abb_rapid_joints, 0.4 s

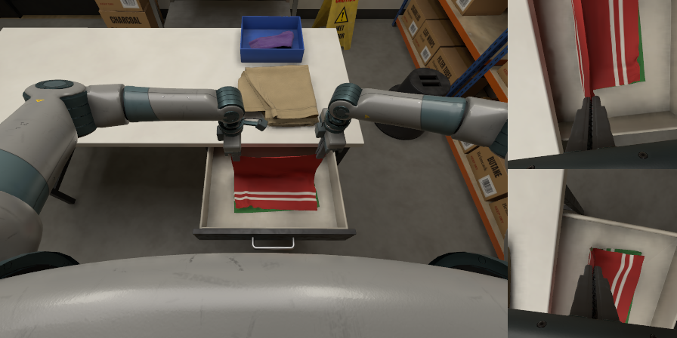R joints 61 43 -91 103 -116 75 -27, 539 -228 847, 1 0 -100, -100 -3 -1, 2. L joints 64 23 -96 99 63 -78 -9, 528 60 846, 0 0 -100, -100 -2 0, 2. Torso joints 854. Base. Head 0 63. Camera 120 -1 1559, 45 0 -89, 0 -100 0
T_ROB_R: MoveAbsJ [61.2,42.5,-90.9,103.2,-116.5,75.3,-27.3], vmax, fine, tool0;
T_ROB_R: g_MoveTo 2.5;
T_ROB_L: MoveAbsJ [64.4,23.1,-96.3,98.8,63.2,-78.0,-8.8], vmax, fine, tool0;
T_ROB_L: g_MoveTo 2.4;
Set_torso [854.1];
Set_base [0.0,0.0,0.0];
Set_head [0.1,62.9];

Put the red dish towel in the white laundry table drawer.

T_ROB_R: MoveAbsJ [57.2,44.6,-92.3,108.6,-123.7,73.5,-21.1], vmax, fine, tool0;
T_ROB_R: g_MoveTo 1.9;
T_ROB_L: MoveAbsJ [61.3,23.7,-98.4,103.1,56.4,-77.4,-3.7], vmax, fine, tool0;
T_ROB_L: g_MoveTo 1.2;
Set_base [0.0,-0.2,0.0];
